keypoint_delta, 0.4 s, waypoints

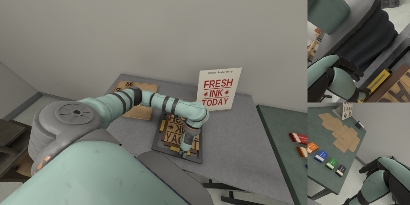R 569 306 -6, 0 100 0, 90 0 -44, 53, tips 12 -5 105, 13 84 105, 5 36 62. L 122 526 132, 0 100 0, 30 0 95, 27, tips 13 -19 105, 17 -59 105, 3 -59 106. Base. Head 35 50. Camera 1472, -2 78 62, 100 2 0

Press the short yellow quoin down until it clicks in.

R500500500496500502504500498t501500501i500500500m500500500 L500498500503501509497501491t500513501i499486502m501513488 B500500500 E500500
